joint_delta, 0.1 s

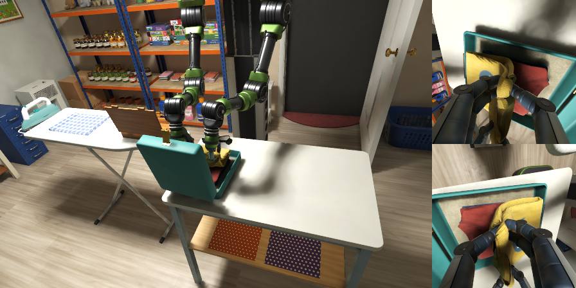R joints -15 29 78 -1 -83 -162, 624 -54 131, -29 12 -95, -96 0 29, 2, tips 0 -10 146, 12 9 146, -12 9 147. L joints -13 29 79 -3 -85 -159, 623 78 131, -29 -12 -95, 95 10 -30, 3, tips 0 10 144, 12 -12 146, -12 -10 147. Torso joints 665. Base. Camera 1419 519 846, -72 -38 -58, -39 91 -12

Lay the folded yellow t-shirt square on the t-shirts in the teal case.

R501509471500518500498t500519491i500488495m500484493 L503508474503517499497t500486494i500511495m500515493 B500500500
